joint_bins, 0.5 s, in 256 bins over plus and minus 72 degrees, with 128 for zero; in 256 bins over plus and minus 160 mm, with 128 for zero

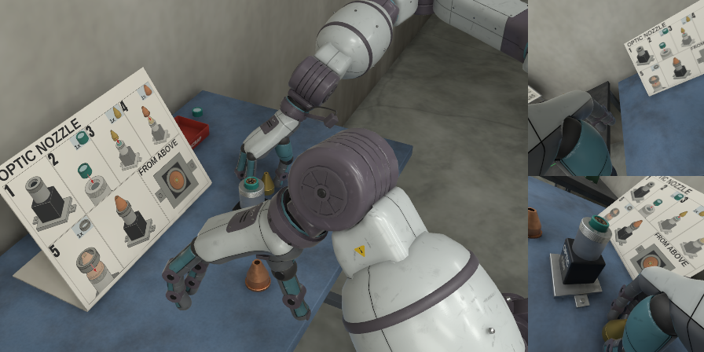R joints 134 46 -104 115 65 -52 48, 739 -64 823, 0 0 -100, 85 52 0, 26, tips 21 34 153, 34 81 154, 9 81 154. L joints 84 73 -6 114 76 -101 25, 626 497 1097, 0 0 -100, -100 0 0, 119, tips 21 14 152, 30 -130 154, 6 -130 154. Torso joints 274. Base. Camera 465 975 1674, 21 -76 -61, -97 -24 -3

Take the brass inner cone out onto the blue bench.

128 128 128 128 128 128 128 72 127 113 131 129 138 130 128 137 130 128 128 128 128 128 128 128 255 128 128 128 128 128 128 128 128 128 128 128 128 128
